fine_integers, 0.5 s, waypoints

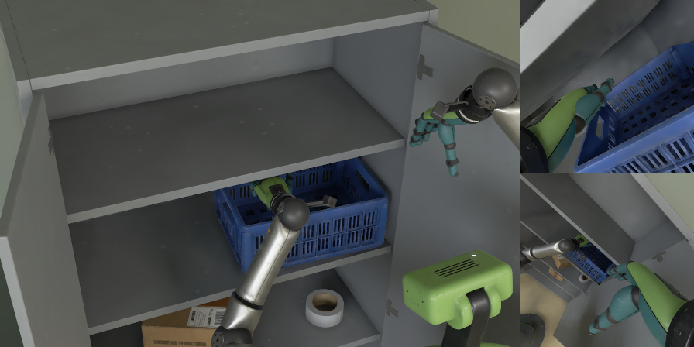R 319 0 530, 0 0 -100, 93 36 0, 96, tips 15 -12 123, 21 106 124, 4 106 125, -13 107 122, -28 104 102. L 650 269 187, 51 8 -86, -84 -17 -52, 0, tips 65 -96 80, 23 -80 105, 4 -84 111, -13 -78 106, -32 -69 91. Camera -862 481 1357, 81 -10 -58, -12 -99 0
31930,-20,53032,17735,25915,38,9600,1492,-1202,12307,2112,10563,12425,394,10631,12533,-1255,10666,12163,-2815,10434,10224,64998,26910,18724,-20773,17098,-4997,0,6478,-9583,7990,2296,-8015,10489,446,-8381,11095,-1325,-7843,10597,-3182,-6864,9083

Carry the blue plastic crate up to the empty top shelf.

31926,-56,53031,17731,25920,32,9600,1492,-1200,12307,2112,10562,12425,393,10631,12533,-1256,10666,12164,-2816,10434,10224,70364,28686,15009,-22509,16485,-5750,0,6475,-9584,7990,2298,-8005,10486,443,-8370,11091,-1325,-7871,10655,-3163,-6867,9064
